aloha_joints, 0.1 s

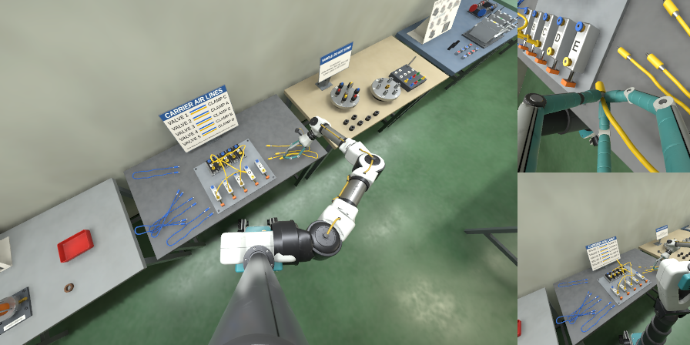R joints 77 48 -97 75 133 -73 81, 541 -201 96, -26 66 -71, 26 -66 -71, 2, tips 0 -10 199, 5 4 199, -4 4 199. Torso joints 501. Base. Head -2 69. Camera 34 -13 1140, 36 -1 -93, -4 -100 -1
[1.351, 0.840, -1.696, 1.303, 2.322, -1.275, 1.418, 0.01, 0.000, -0.010, 0.199, 0.005, 0.004, 0.199, -0.004, 0.004, 0.199, 0.501, 0.000, 0.000, 0.000, -0.037, 1.200]

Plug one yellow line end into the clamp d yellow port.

[1.538, 0.855, -1.791, 1.561, 2.179, -1.251, 1.638, 0.11, 0.000, 0.008, 0.191, -0.017, -0.010, 0.188, 0.018, -0.010, 0.188, 0.501, 0.000, 0.000, 0.000, -0.037, 1.200]
